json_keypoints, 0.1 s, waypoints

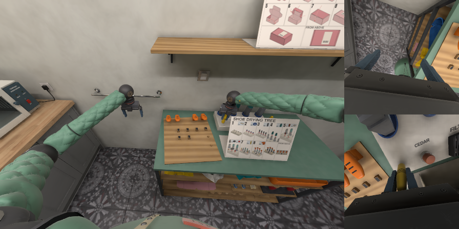R 836 -375 938, 0 -1 -100, -17 -99 1, 24. L 759 329 1006, 0 0 -100, 6 -100 0, 110. Base. Camera 148 5 1631, 71 5 -70, 6 -100 0
{"right": {"points": [836.2, -373.6, 1058.4, 839.5, -353.3, 938.2, 832.2, -396.4, 938.7]}, "left": {"points": [759.8, 329.1, 1126.0, 763.4, 264.1, 1006.0, 755.6, 393.9, 1005.9]}, "base": [0.0, 0.0, 0.000]}

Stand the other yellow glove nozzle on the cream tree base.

{"right": {"points": [836.0, -374.2, 1047.0, 838.8, -357.9, 926.9, 833.2, -391.2, 927.1]}, "left": {"points": [760.0, 330.0, 1125.6, 763.3, 264.8, 1005.8, 756.0, 394.6, 1005.5]}, "base": [-0.1, -0.2, 0.000]}
